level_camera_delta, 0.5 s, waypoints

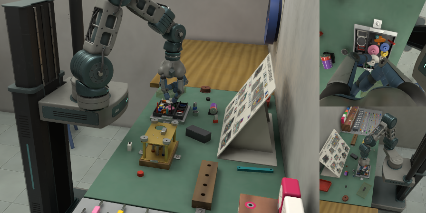R 56 547 1347, 0 100 0, -67 0 74, 17, tips 0 -17 158, -23 0 98, 0 20 158, -21 0 124. Base. Camera 617, 1 40 92, 100 -2 0

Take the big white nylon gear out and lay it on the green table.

R520489519500500500485t500506497i500500500m500490496r500500500 B500500500
